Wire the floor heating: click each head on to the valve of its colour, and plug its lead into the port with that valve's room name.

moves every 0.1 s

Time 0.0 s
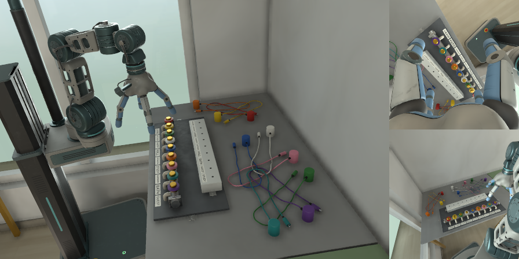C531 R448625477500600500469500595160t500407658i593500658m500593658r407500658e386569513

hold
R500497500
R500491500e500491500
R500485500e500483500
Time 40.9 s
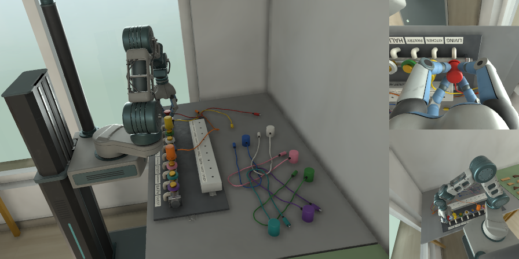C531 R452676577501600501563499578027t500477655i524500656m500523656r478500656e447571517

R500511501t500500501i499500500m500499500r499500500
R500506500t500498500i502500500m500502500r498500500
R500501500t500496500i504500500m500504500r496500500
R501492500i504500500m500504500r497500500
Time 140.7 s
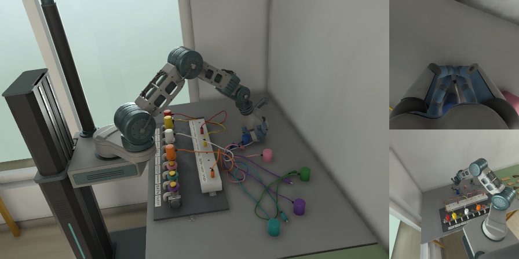C531 R556696543536591519474529408013t500489658i510500658m500521658r478500657e485590502

R513501510t500505497i494500497m500494498r506500498
R517501515t500507496i490500495m500490496r509500497
R520500517
R519500516
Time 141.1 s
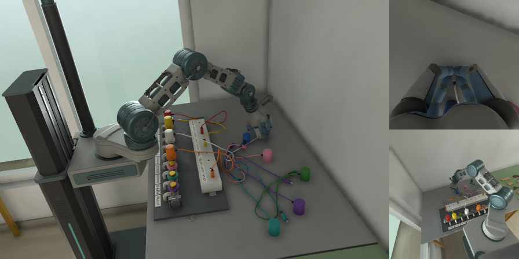C531 R562696548536592518474529408010t500490658i510500658m500519657r481500657e489593506

R515500513i491500495
R510499509t500506497m500493498
R505500505t500507497m500493497
R503500501
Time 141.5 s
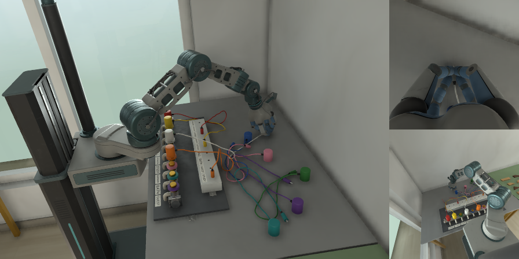C531 R566696552536592518474528408010t500490658i509500658m500519657r481500657e492596510

hold
Rt500506497i492500496r506500498
Rt500505497i493500497m500495498r505500498
hold
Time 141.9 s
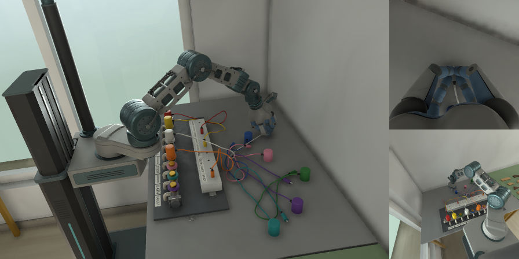C531 R566695552536592518474529408010t500490658i510500658m500519657r481500657e492596509

Rt500503499i495500498m500497499r503500499
Rt500501500i499500500m500499500r501500500
Rt500499500i501500500m500501500r498500500
Rt500497499i503500499m500503499r497500499
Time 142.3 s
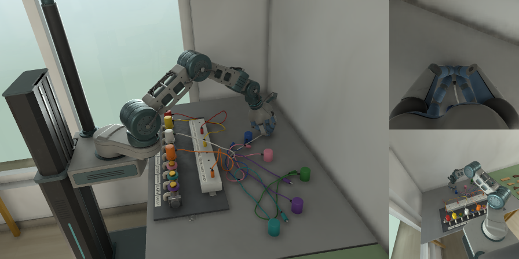C531 R567695552536591519474529408013t500488659i511500659m500520658r479500658e492596509

Rt500492499i508500499m500506499r494500499
Rt500481499i520500499m500520499r481500500
Rt500482499i519500499m500516500r484500500
Rm500510501r490500501
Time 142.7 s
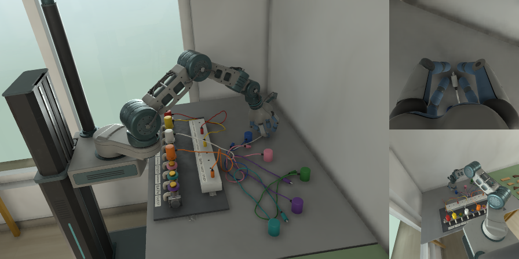C531 R567695553536591519474529408042t500472658i526500658m500533657r467500657e492596509

Rt500495500m500505501r494500501
Rm500504501
Rr495500501
Rm500505501
R499501500r495500501
R499498500m500505502r495500502
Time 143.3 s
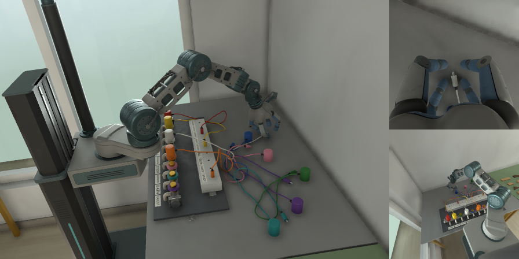C531 R567695553536591519474529408050t500467657i532500657m500536657r464500657e492596509

R498493499r495500502
R496487498501500498500m500501501r498500501
R493483496502500496500m500495499r505500499
R487483492503500494500m500494499r507500499
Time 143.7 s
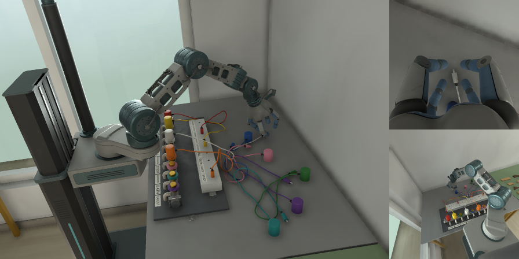C531 R565690552538590520475531408052t500467657i532500657m500538658r461500658e488592507

R483486490504500492500m500494499
R484490492503500493500m500497500
R489494495502500496500
R495498498501500498500r501500500
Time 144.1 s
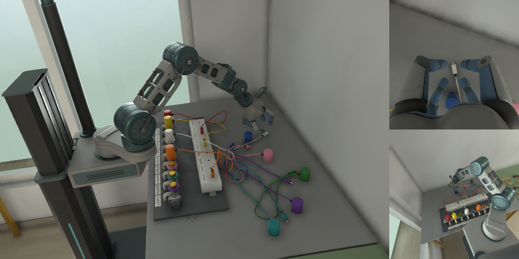C531 R559685549547585524478537410047t500467657i532500657m500533658r467500657e481586502

hold
hold
R500500500
Rt500505500i496500500m500495500r505500500
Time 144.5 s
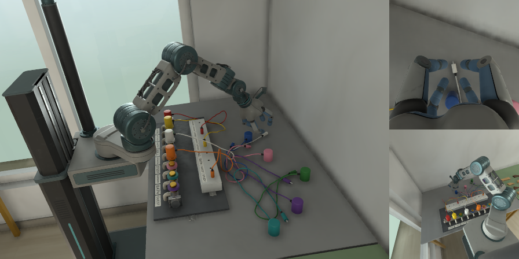C531 R559685548547585524479538410046t500467657i532500657m500533658r468500657e480586502

R499503498502498497500
R498507496503497494500i496500500
R497512494505496492500t500505498i492500497m500491497r508500497
R496515494505495491500t500501500i499500500m500499500r501500500
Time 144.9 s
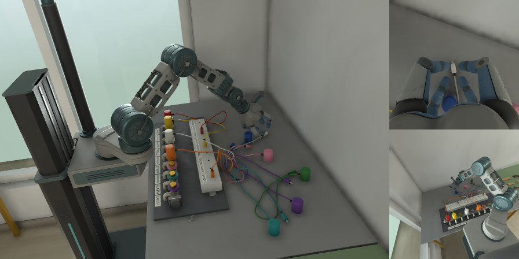C531 R558689547553579531486544411032t500474657i526500656m500525657r475500656e480587500

R496518495504496492500
R497517497502497495500
R499513499i501500501
R500507500
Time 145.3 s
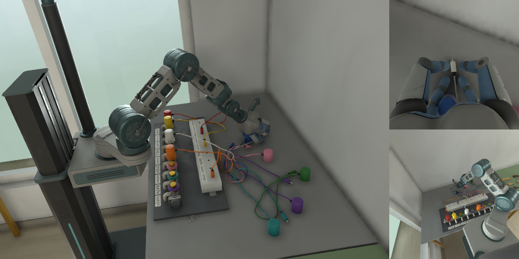C531 R557695546557575535492547412035t500473657i527500657m500527657r473500657e481590499

R500503500
hold
hold
hold
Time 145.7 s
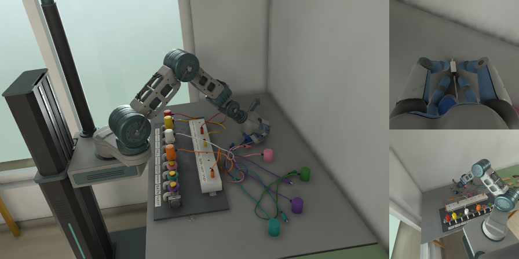C531 R557695546557574535492547412035t500473657i528500657m500526657r474500657e481591499

Rm500502501r498500501
Rt500505500i495500500m500497501r503500501
R499504499m500496500r504500500
R498506498t500505500i495500500m500495500r504500500
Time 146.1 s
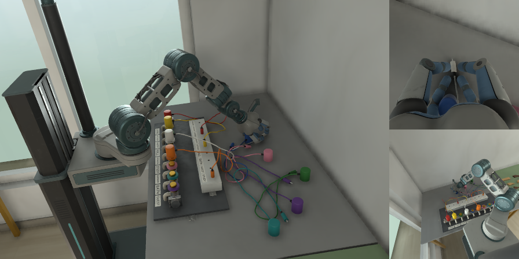C531 R557695546557574535492547412026t500477657i524500657m500522657r477500657e481591499

R498506498t500505500i495500500m500495500r504500500
Rt500505500i495500500r503500501
Rt500505500i495500500m500497501r502500501
Rt500505500i495500500m500497501r502500501
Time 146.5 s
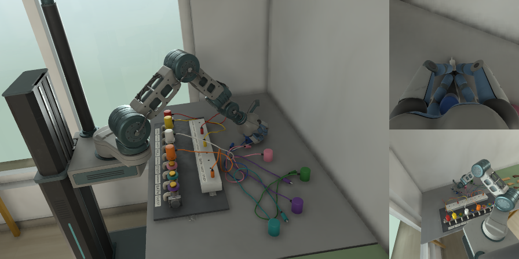C531 R557696545557574535492547412014t500483658i518500658m500516657r483500656e481591499

Rt500505500i495500500m500497501r502500501
Rt500505500i495500500m500497501r502500501
Rt500505500i495500500m500496501r503500501
Rt500505500i495500500m500496501r503500501
